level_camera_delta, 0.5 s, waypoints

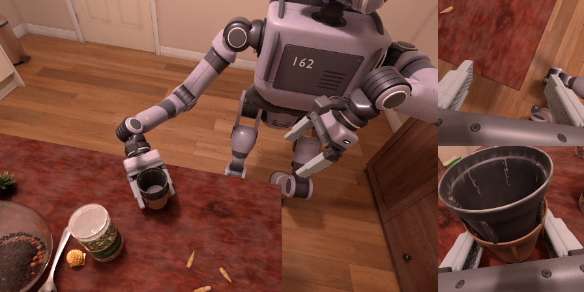R -113 599 319, 46 38 -80, -87 0 -49, 73. L 220 419 351, -46 89 -3, -7 0 100, 94. Camera 647, 7 76 65, 100 -9 0

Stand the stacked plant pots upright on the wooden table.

R494524500501504500490 L500500500
